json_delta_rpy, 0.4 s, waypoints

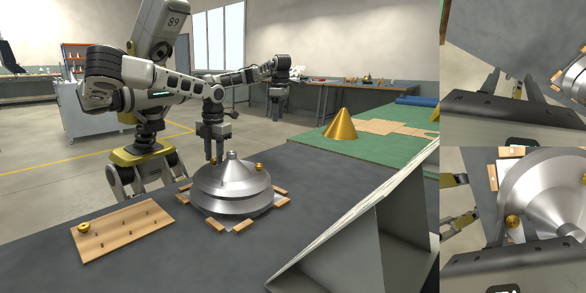R 398 -14 924, 0 0 -100, 100 6 0, 35. L 420 340 1002, 0 0 -100, 21 -98 0, 52. Base. Camera 911 -529 1224, -65 69 -34, 73 68 -1

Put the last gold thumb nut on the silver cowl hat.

{"right": {"position": {"x": -6.2, "y": -35.7, "z": 29.6}, "rotation": {"roll": 0.0, "pitch": 0.0, "yaw": 14.5}}, "left": {"position": {"x": -0.3, "y": -0.2, "z": 0.1}}, "base": {"forward": -0.2, "left": 0.0, "turn_left": 0.0}}
